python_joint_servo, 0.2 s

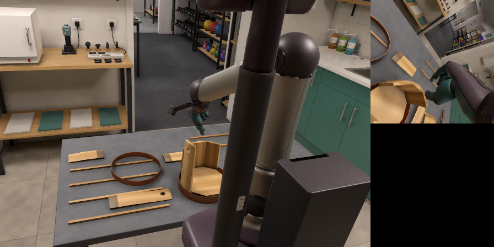R joints 37 2 50 121 -51 33 43, 475 5 199, 1 -35 -94, 100 0 1, 14, tips 15 26 125, 15 67 126, 6 44 74, -10 40 66, -21 39 60. Torso joints 669. Base. Camera -414 386 729, 83 -30 -47, -30 -95 7
arm.servo_j([0.653, 0.039, 0.871, 2.105, -0.893, 0.571, 0.751])
arm.gripper.move(0.014)
arm.move_thumb(0.015, 0.026, 0.125)
arm.move_index(0.015, 0.067, 0.126)
arm.move_middle(0.006, 0.044, 0.074)
arm.move_ring(-0.010, 0.040, 0.066)
arm.move_little(-0.021, 0.039, 0.060)
torso.move(0.669)
base.move(0.000, 0.000, 0.000)

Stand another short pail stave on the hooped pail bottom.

arm.servo_j([0.651, 0.041, 0.872, 2.104, -0.898, 0.574, 0.757])
arm.move_middle(0.006, 0.043, 0.074)
arm.move_ring(-0.010, 0.041, 0.066)
base.move(0.000, 0.010, 0.000)
